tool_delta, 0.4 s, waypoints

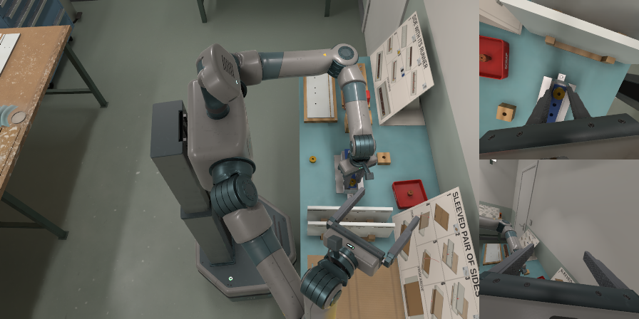R 246 884 370, 68 12 72, 73 -17 -66, 128. L 275 1376 691, -1 100 0, -93 -1 -36, 41. Base. Camera 2300, -10 85 51, 99 12 0

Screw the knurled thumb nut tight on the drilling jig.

R500500500500500500500 L500500500500501381500 B500500500
